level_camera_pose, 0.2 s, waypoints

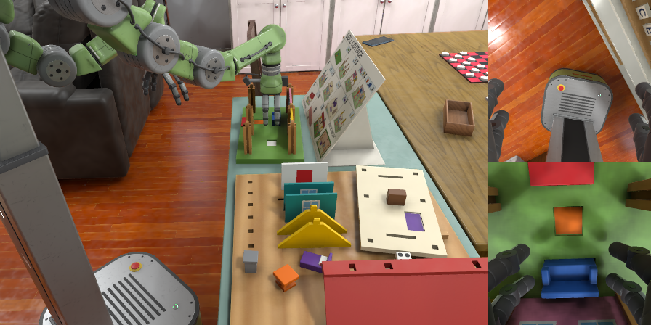R 64 635 1190, 0 100 0, 7 0 100, 78, tips 18 -47 147, 18 47 146, -18 47 146, -18 -47 146. L -282 552 1203, 0 100 0, 82 0 -58, 126, tips 18 74 147, 18 -74 147, -18 -74 147, -18 74 147. Base. Camera 679, -2 57 82, 100 4 0
R516659547500600500507500600078t500500500i500500500m500500500r500500500 L429638551500600500582500442126t500500500i500500500m500500500r500500500 B500500500

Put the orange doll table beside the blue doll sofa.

R516652547500600500507500600073t500503500i500495500m500495500r500505500 L430638551
